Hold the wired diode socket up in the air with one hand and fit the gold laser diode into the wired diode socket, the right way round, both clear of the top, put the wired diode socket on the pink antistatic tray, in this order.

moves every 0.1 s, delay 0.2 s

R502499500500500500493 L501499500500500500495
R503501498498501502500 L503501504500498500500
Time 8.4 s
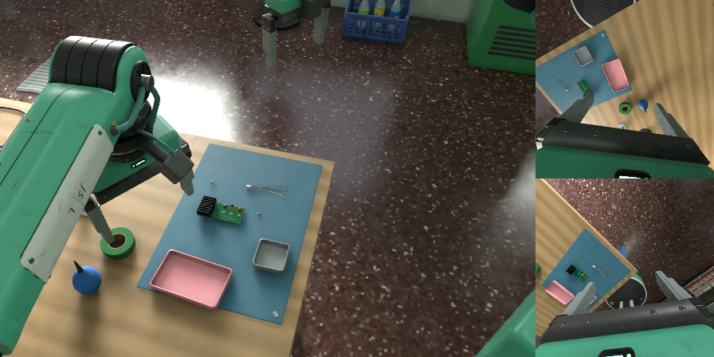C549 R512616436500600500577500564110e604573426 L458616341499600500424500435110e446574250

R505503494496503505479 L506504510500496500484
R509508489492506511500 L511510522500491500500
R514513483487510518479 L517517535500486500485
R517515480485512523500 L521521543500483500500
R517514479485513524478 L521523545500482500484e505498548
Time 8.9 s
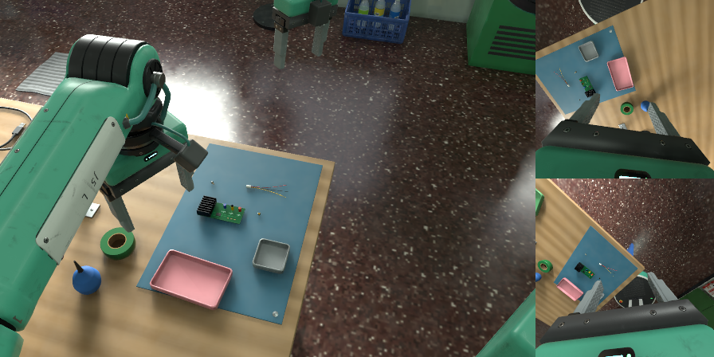C549 R514619432488599491580515558072e610576430 L461619348500600500431500428079e446574255

R516513478486513525500 L520525543500482500500e507499548
R516513478487512526474 L519527542500483500485e509503548
R516512479489512526500 L519528542501483501500
R516512480490513527500e559532495 L519530543501483501470
R515510482491512526500e551525491 L518531541501485500500
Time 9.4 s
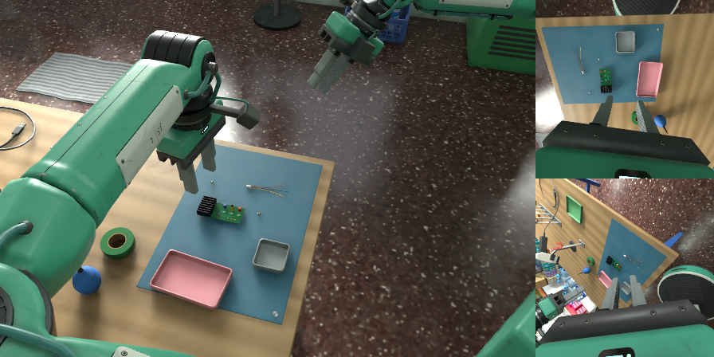C549 R522627421442578477572563530016e643593437 L471633373500600499458499409043e449573280

R514508484493510523500 L517534539501486500500
R511506487496507517500 L516538538501487500500
R507502491498505512500 L515540537501488500500e517519542
R503502494498502506500 L512544529501492500500
R501501497499500502500 L509542520501496500500
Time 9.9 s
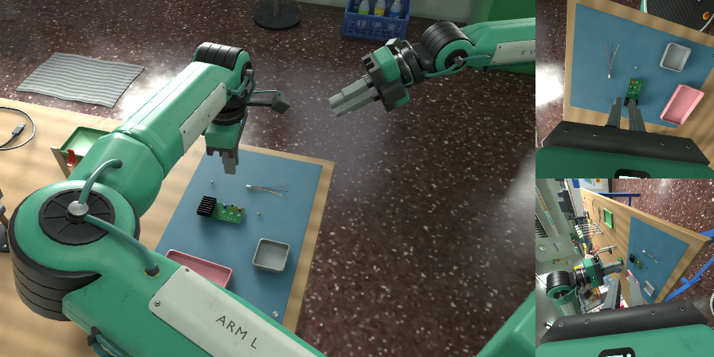C549 R530632413412544484543590508016e670606432 L482655398500600499487499401013e459583309

L505535512501498500500
L502523505
L501511500
L500504498
hold
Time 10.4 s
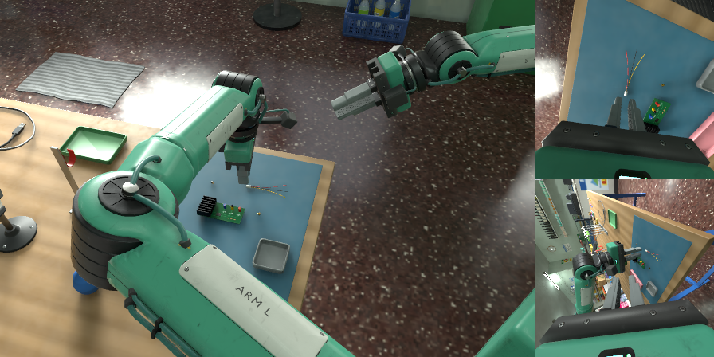C549 R530632413411542484541591507016e671606432 L485671404500600500491500400013e462592317

R500499498
hold
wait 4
R500499497 L500498498
R499498497
R499498497 L499498498
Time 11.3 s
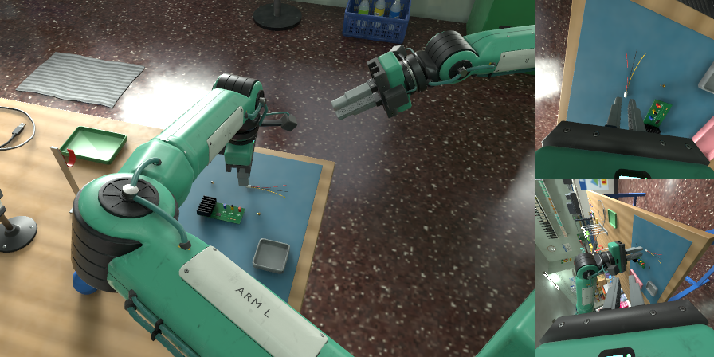C549 R530632413411542484541591507016e671606432 L484671404500600500491500400013e462592317

hold
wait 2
L500500498
L500502498
L499504499500501500500
L499504499
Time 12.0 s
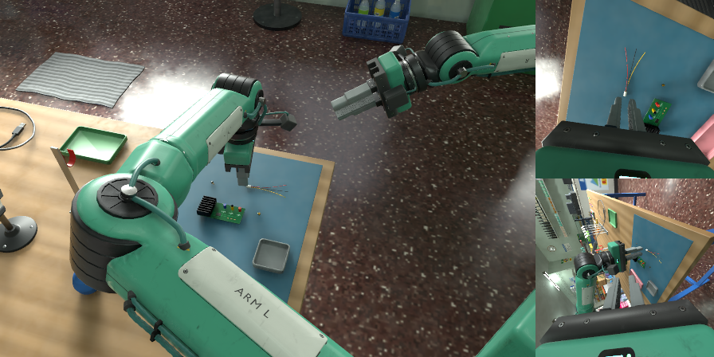C549 R530632412411542484541591507016e671606432 L484671404500600500491500400013e462592317

L500503499
L500503499
L499504499
L499504498
L500504498
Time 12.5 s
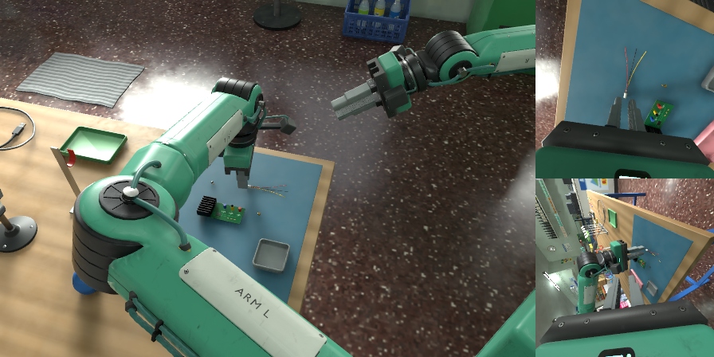C549 R530632412411542484541591507016e671606432 L484673404500600500490500400013e462594317

L500504499500501500500
L500503499
L500502499
hold
L499501498
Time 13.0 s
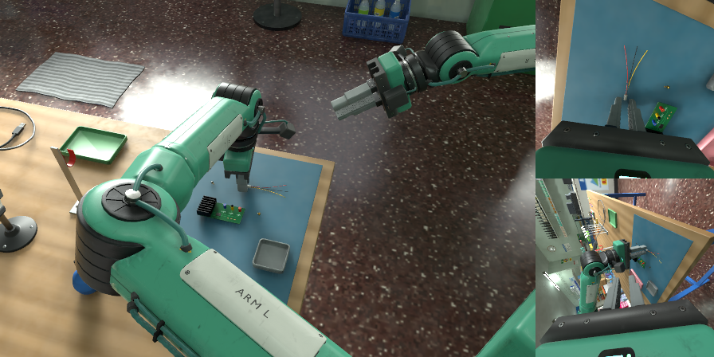C549 R530632412411542484541591507016e671606432 L484676404500600500489500401013e462595318

L500501498
L500501499
L500501499
L500499499
hold
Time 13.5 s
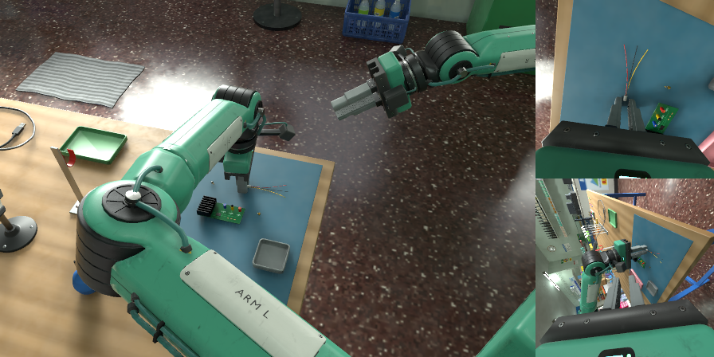C549 R530632412411542484541591508016e671606432 L484677404500600500489500401012e462596318

hold
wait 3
L500499498500500500487
hold
hold
L500499499
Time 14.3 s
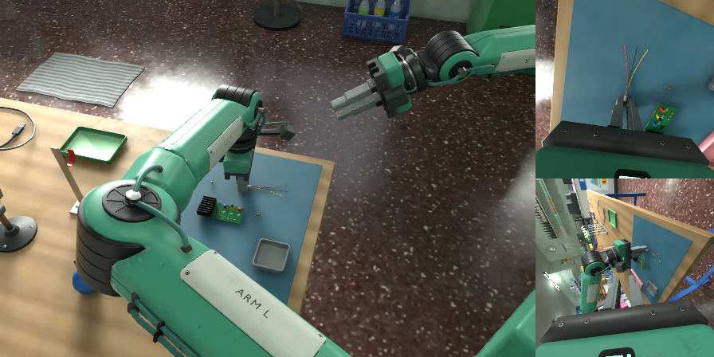C549 R530632412411542484541591507016e671606432 L484677404500600500489500401005e462596318

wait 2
R485502486 L500490498
R473504475 L501479498500499500500
R479503480 L503463495498496500500
L507452491495491500500
R501498498 L511454488489483500500
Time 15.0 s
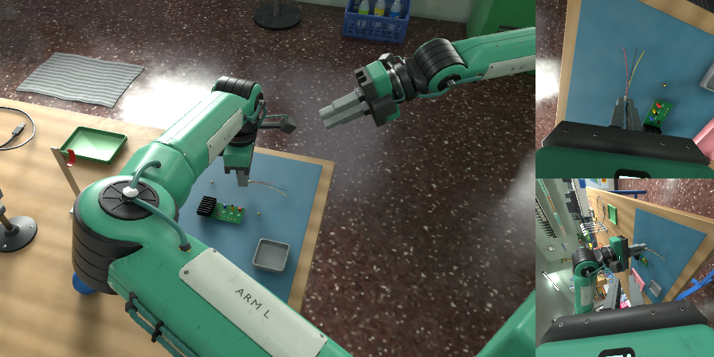C549 R523633406411542483542591508016e664607434 L484671404500600499491499400005e462593317

L513466487484476499500
L512476488482472497500
L513481488481470495500e514498516
L514484488482470493500e510502512
L516485490483470491500
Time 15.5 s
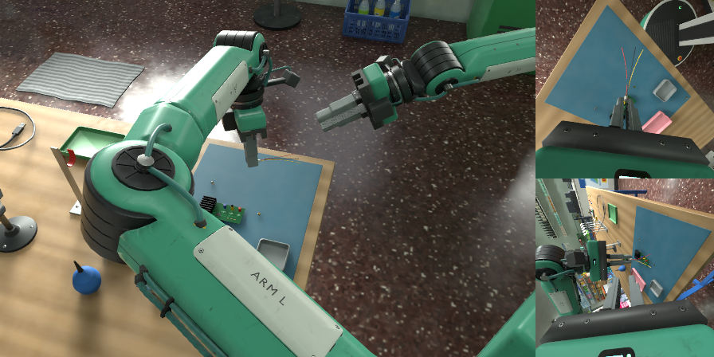C549 R522633406411542484541591507016e662607435 L490651398508597476530475408005e466584320

L517487491484469489500
L517488492486469487500
L517488494488469485500
L518488496489469484500
L519489497491469483500e481513478
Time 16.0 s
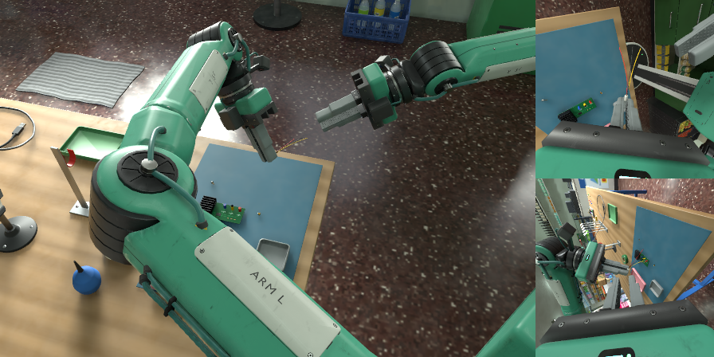C549 R522633406411542484542591507016e662607435 L500644394550579466565439455005e465589320

L520489498494469482500e478512473
L521489500496469481500
L522488502498470481500
L524489504500474484500
L525490505501479488500
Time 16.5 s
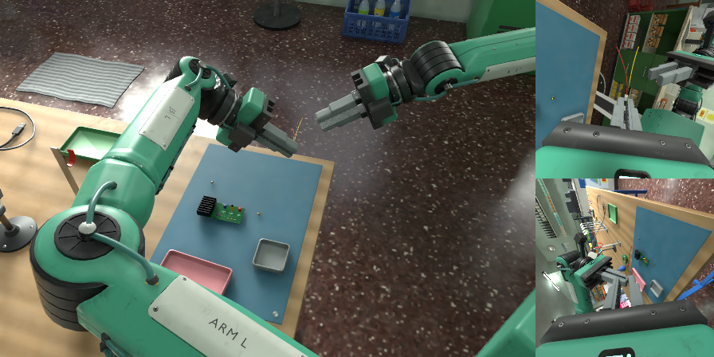C549 R522633406411542484542591507016e662608435 L510639394583556494556417496005e456594308

L523494505501488493500
L517496504
L510498502
hold
hold
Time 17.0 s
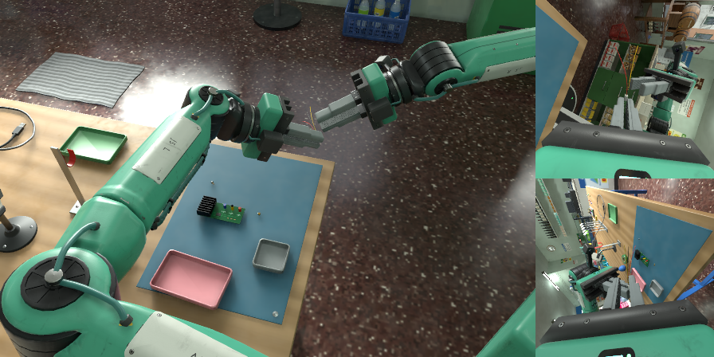C549 R522633406411542484542591508016e662608435 L521635397589543515542409508005e450599299

hold
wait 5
R501500499
hold
hold
hold
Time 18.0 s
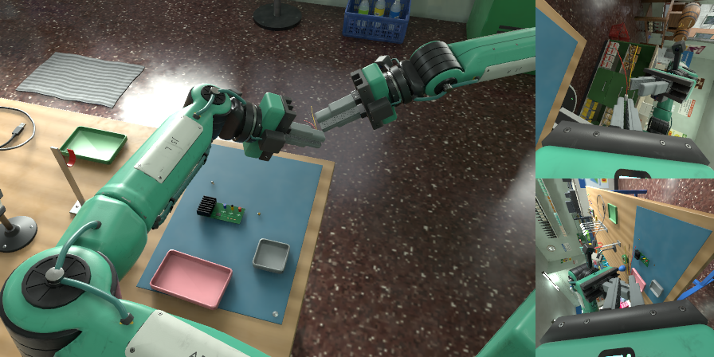C549 R522634406411542484542591508016e662608435 L522635397589543516542410507005e450599299

R498502495500499500500 L500499499
R496505492501498500500
R496506491501498500500
R497505492
R499502494500499500500
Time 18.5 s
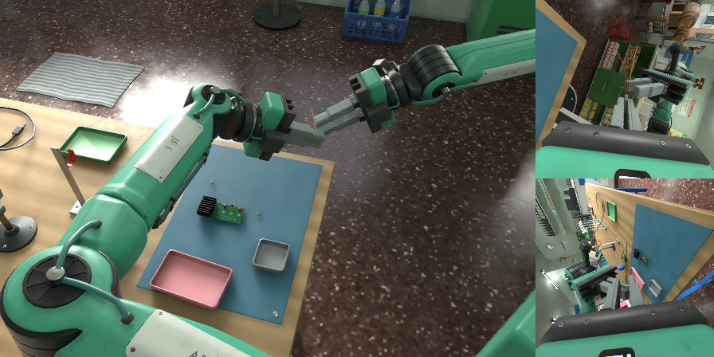C549 R521635404411542482541591509016e661608435 L522635397589543515542410507005e451599299

hold
hold
hold
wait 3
R500499498501500500484
hold
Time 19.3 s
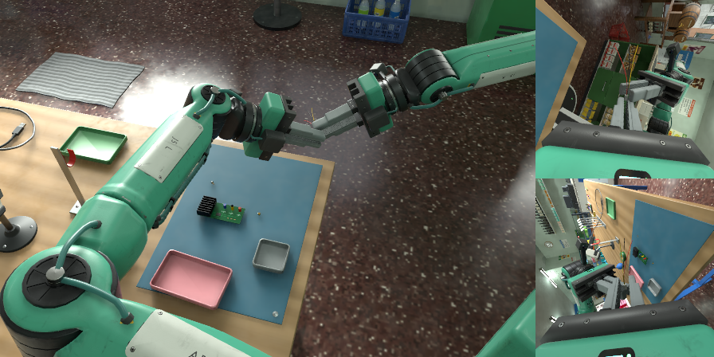C549 R521636402411542481541591509016e659609435 L522635397589543516542410507005e451599299

R500500498500500500500
hold
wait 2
L501499499500499499511
hold
L500498499501500500500
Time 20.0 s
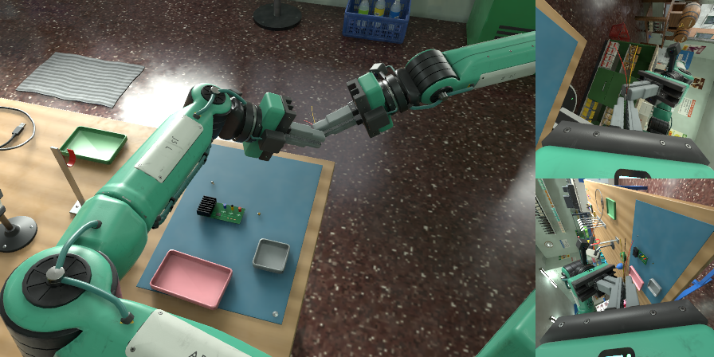C549 R521636402411542481541591510005e659609435 L522635397589543516542410508005e451599299

hold
L500499499500500500500
hold
R500499499
hold
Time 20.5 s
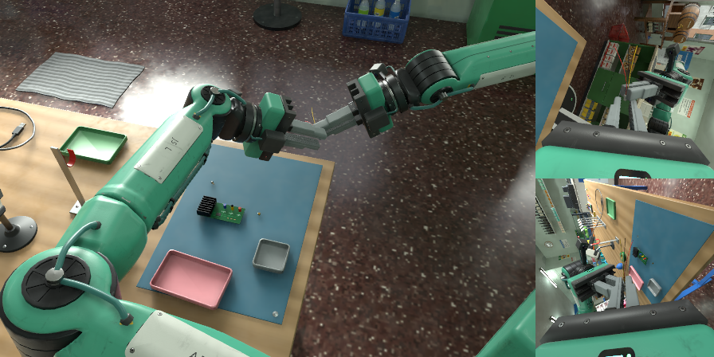C549 R521636402411542481541591510005e659609435 L522635397589542516542409508016e450599299

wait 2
L498497495
R500499499 L494496491
R497497501500502495500 L489496489
R494495503501503491500 L484497488500501501500
R495496502501502493500 L475503485499502509500e497485489
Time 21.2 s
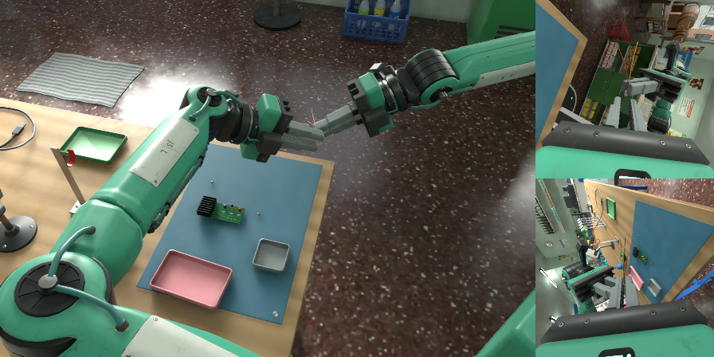C549 R521636403412543482542590509005e659609435 L520635395589542516542409508016e450599297

L468509482498504518500e500473493
L471513484497506525500
R502499499 L478517488496507529500
L482520491497507531500
L483521492498507532500
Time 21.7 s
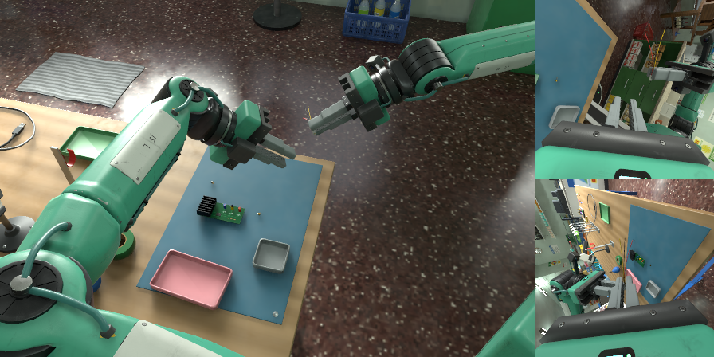C549 R519635404415550484549586509005e655606436 L506639387574567509566425507016e449589292

L484523493499507532500
L485524495500507531500
L486528496500507530500e522472522
L487532496501506527500e522478523
L491535497501504519500
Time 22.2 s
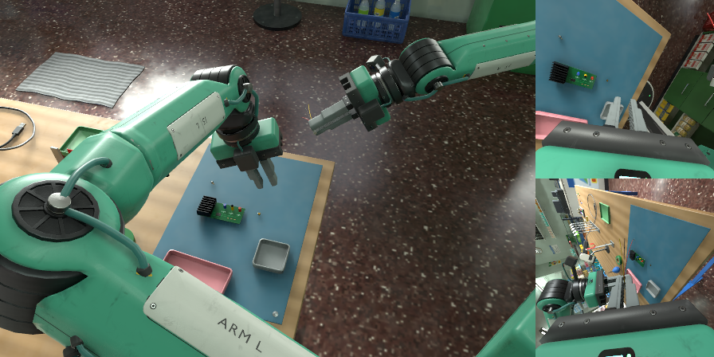C549 R519635404415550484549587509005e655606436 L496652384525597500597475498016e457571298

L494536498501502511500
L497528498501501505500
L499517498e498514507
L500507498e497511503
L501502498500500500500e499505502
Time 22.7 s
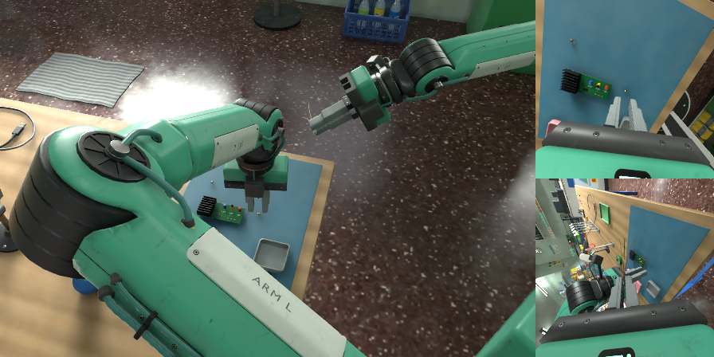C549 R519635404415550484549587509005e655606436 L492669383500600500600500493016e463568308

L501499499e500503502
Le500503502
hold
hold
hold
hold
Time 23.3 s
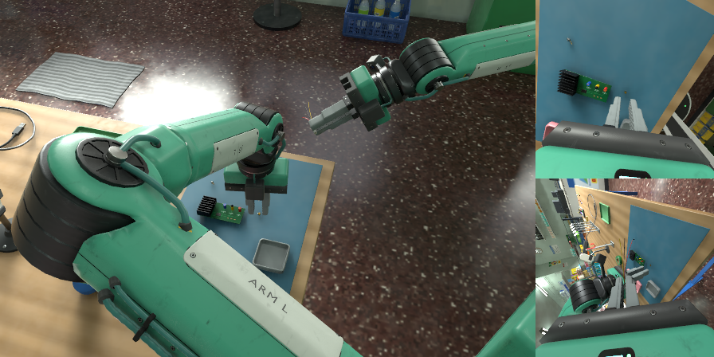C549 R519635404415550484549587509005e656606436 L492670383500600500600500493016e463570308

hold
L500501499
L500504499
L500505500
L500505500
L500504499
L500504499
L500505499
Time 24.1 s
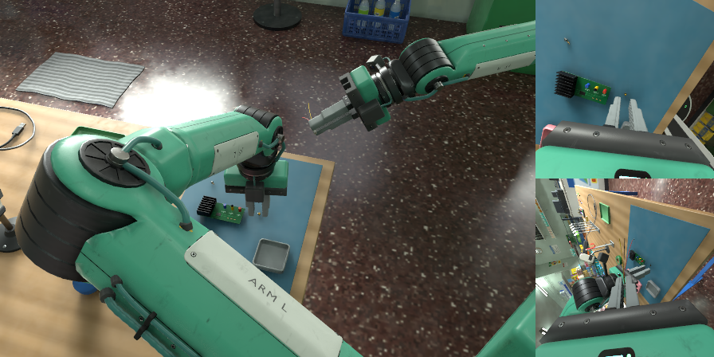C549 R519635404415550484549587509005e655606436 L492672384500600500600500493016e463571309

L500505500
L500504500
L501504499
L500503498
L500502498
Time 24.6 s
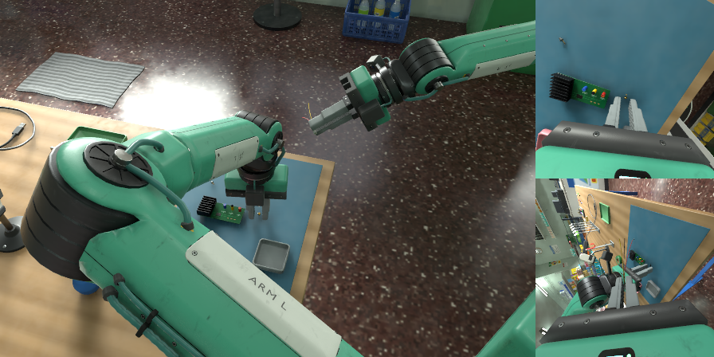C549 R519635404415550484549587509005e655606436 L492676384500600500600500493016e463573310

L500501499
L500501499
L500501499
L500499499
hold
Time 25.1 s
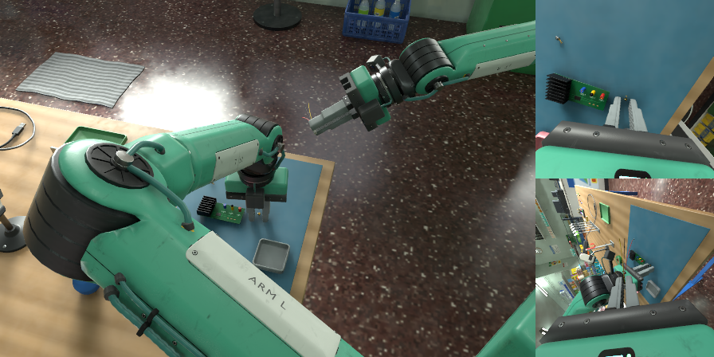C549 R519635404415550484549587509005e655606436 L492677384500600500600500493016e463574311

hold
hold
hold
hold
L500499499500500500484
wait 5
L501491498
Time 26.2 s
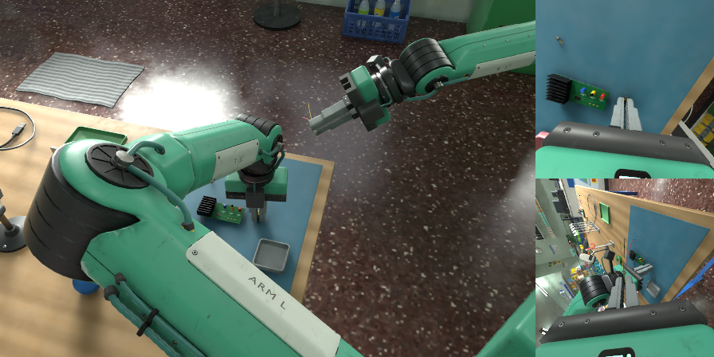C549 R519635404415550484549587509005e655606436 L492677384500600500600500493004e463574311

L502481498
L505466498500499496500
L509455498500498491500
L513456498500496483500
L517462498499496476500
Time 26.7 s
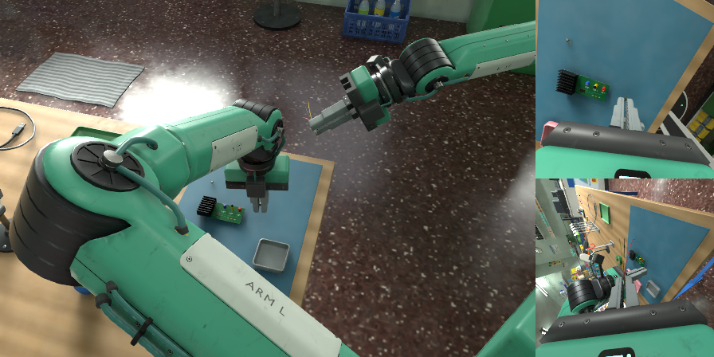C549 R519635404415550484549587509005e655606436 L494666384504600500600496494004e462570308

L518469499500495472500
L519472501501495470500e482527482
L520475502502495470500
L521476503502494470500
L522477504503494469500
